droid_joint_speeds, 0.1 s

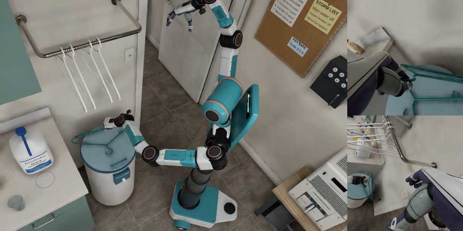R joints -6 147 57 59 124 -105 20, 363 -270 1659, 0 0 -100, 100 0 0, 93, tips 15 -10 122, 21 103 119, 4 105 123, -13 105 119, -28 101 98. L joints 65 5 -78 57 30 -55 63, 679 -65 927, 8 -10 -99, -100 3 -8, 0, tips 15 -40 123, 17 -55 121, 6 -36 84, -9 -30 77, -18 -32 68. Torso joints 503. Camera 265 890 2439, 1 -61 -79, -97 -20 14

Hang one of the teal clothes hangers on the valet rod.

[0.00, 0.00, 0.00, 0.00, 0.00, 0.00, 0.00, 0.00, 0.000, 0.000, 0.000, 0.000, 0.000, 0.000, 0.000, 0.000, 0.000, 0.000, 0.000, 0.000, 0.000, 0.000, 0.000, 0.19, -0.26, -0.01, -0.54, 0.40, 0.51, -0.96, 0.99, 0.000, 0.000, 0.000, 0.000, 0.000, 0.000, 0.000, 0.000, 0.000, 0.000, 0.000, 0.000, 0.000, 0.000, 0.000, 0.000]
